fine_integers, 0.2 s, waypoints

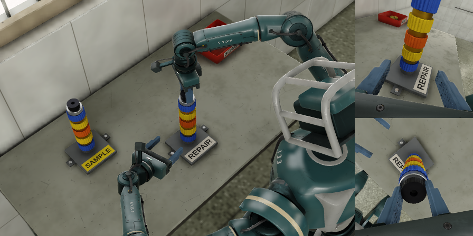R 482 -2 253, 0 0 -100, 85 -53 0, 37. L 466 117 124, 9 -96 -26, -99 -10 1, 76. Base. Camera -141 746 1375, 41 -46 -79, -78 -62 -4
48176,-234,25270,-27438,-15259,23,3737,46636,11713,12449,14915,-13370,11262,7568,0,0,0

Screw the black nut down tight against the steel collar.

48212,-230,25403,-27529,-15196,127,148,46666,11709,12447,14917,-13369,11264,7568,-11,-16,0
